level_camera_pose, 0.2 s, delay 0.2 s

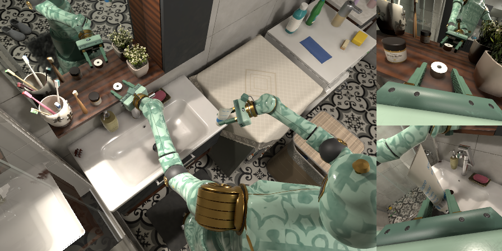R 207 976 502, -86 50 -10, -11 0 99, 30. L -238 947 624, -76 23 61, 63 -1 78, 60. Camera 2157, 6 90 43, 100 -7 0
R552744375414550490489500599030 L441737406424523561563499578060

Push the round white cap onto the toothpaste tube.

R552744376414550490489500599000 L441737406424523561563499578042
